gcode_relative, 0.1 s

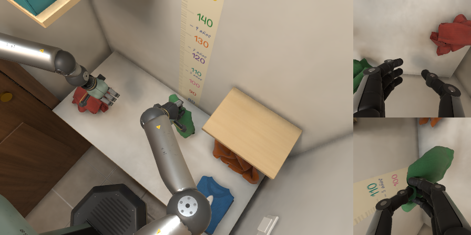R 709 -49 293, 64 2 -76, -76 -1 -64, 0, tips 0 -6 143, 23 1 144, 0 13 148, -23 4 145. L 571 245 262, 24 -4 -97, -1 100 -4, 40, tips 0 29 145, 23 -28 147, 0 -28 146, -23 -28 147. Base. Camera 412 -274 1176, 28 22 -94, 64 -77 1

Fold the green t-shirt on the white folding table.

T1 G91 G1 X0.0 Y0.0 Z0.0 A0.0 B0.0 C0.0 S0.0
T2 G91 G1 X0.0 Y0.0 Z0.0 A0.0 B0.0 C0.0 S39.6
M100 (base) 7.2 -1.3 0.3
